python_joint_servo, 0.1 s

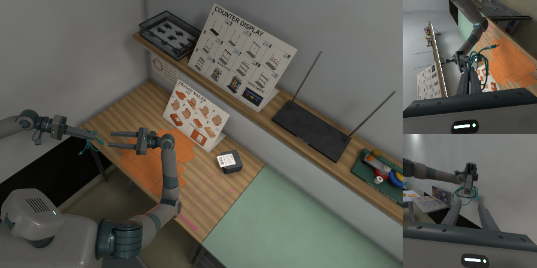R joints 31 19 1 113 108 -83 143, 539 -92 1223, 1 100 0, 100 -1 0, 51. L joints 81 46 -69 118 118 -42 62, 526 -10 1256, -1 -93 -38, 0 38 -93, 5. Torso joints 791. Base. Camera -151 -393 2308, 57 -9 -82, 0 -99 11
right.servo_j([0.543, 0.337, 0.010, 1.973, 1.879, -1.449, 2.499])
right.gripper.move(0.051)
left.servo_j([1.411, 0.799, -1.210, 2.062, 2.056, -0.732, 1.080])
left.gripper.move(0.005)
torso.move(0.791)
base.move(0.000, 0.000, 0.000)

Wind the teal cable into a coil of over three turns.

left.servo_j([1.411, 0.799, -1.211, 2.063, 2.055, -0.731, 1.080])
left.gripper.move(0.000)
base.move(0.000, 0.000, 0.004)
